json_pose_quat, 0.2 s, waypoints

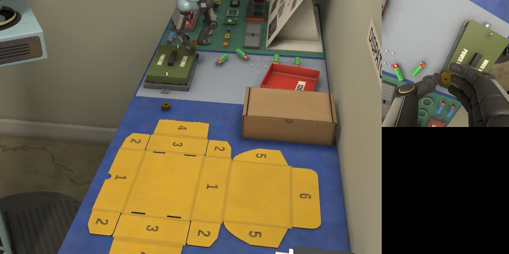R 641 8 920, 0 0 -100, -98 21 0, 20, tips 0 -21 175, 30 17 177, 0 22 179, -30 18 177. Base. Camera 14 -1348 1610, 34 75 -57, 91 -41 0
{"arm": {"position": [0.641, 0.008, 0.920], "rotation": [0.001, 0.630, -0.777, 0.001], "gripper": 0.020, "thumb": [0.000, -0.021, 0.175], "index": [0.030, 0.017, 0.177], "middle": [0.000, 0.022, 0.179], "ring": [-0.030, 0.018, 0.177]}, "base": [0.000, 0.000, 0.000]}

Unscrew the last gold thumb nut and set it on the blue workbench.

{"arm": {"position": [0.652, -0.028, 0.921], "rotation": [-0.001, 0.431, -0.902, 0.004], "gripper": 0.005, "thumb": [0.000, -0.017, 0.174], "index": [0.030, 0.018, 0.177], "middle": [0.000, 0.015, 0.177], "ring": [-0.030, 0.019, 0.177]}}
